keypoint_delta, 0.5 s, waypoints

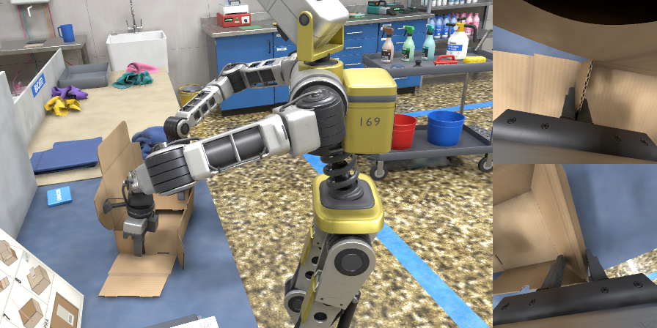R -227 644 1185, -1 99 -11, 12 11 99, 40. L -321 687 956, -19 98 2, 12 0 99, 2. Base. Camera 703, -2 42 91, 100 5 0

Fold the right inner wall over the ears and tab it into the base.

R481535491540506540536492504 L502506502498500496499500505 B500500500
